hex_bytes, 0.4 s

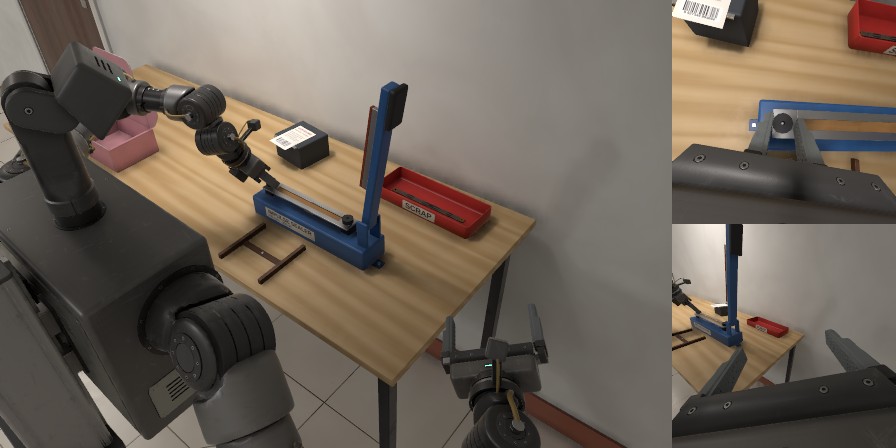R 190 653 548, 16 7 98, 94 -32 -13, 110. L -219 804 1160, 43 83 36, 64 0 -77, 30. Base. Camera 1683, -4 64 77, 100 6 0

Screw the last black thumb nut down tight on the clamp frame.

7F77FE8028008008000007FB7F4800800800800FFF8028007FB
